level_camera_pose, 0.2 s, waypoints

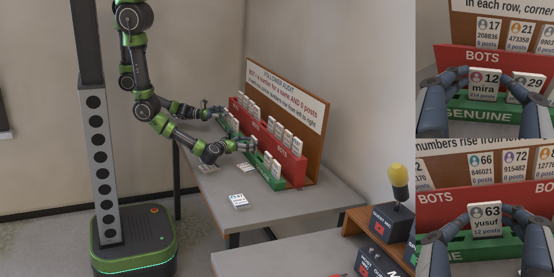R 219 733 1519, 97 -1 26, 26 0 -97, 53, tips 0 -34 145, 12 36 147, -12 36 146. L 103 727 1899, 95 0 30, 30 0 -95, 53, tips 0 35 145, 12 -35 147, -12 -35 147. Base. Camera 824, 1 43 90, 100 -1 0
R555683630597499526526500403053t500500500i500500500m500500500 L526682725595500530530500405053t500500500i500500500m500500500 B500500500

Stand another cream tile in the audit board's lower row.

R555685630597499526526500403037t500516497i500487498m500487498 L526682725595499530530500405038t500486497i500513498m500512498
